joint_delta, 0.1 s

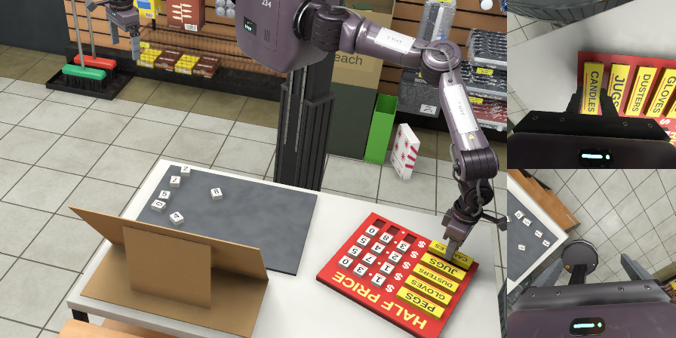R joints -39 143 52 106 -77 36 150, 462 -201 331, 0 0 -100, 0 -100 0, 110. L joints 89 113 -119 61 -63 14 -36, 83 748 44, 0 0 -100, 97 24 0, 31. Torso joints 774. Base. Camera 1156 1171 1084, -52 -59 -62, -77 63 5

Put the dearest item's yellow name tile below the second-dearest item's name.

L502498494499504502501490 B500500500
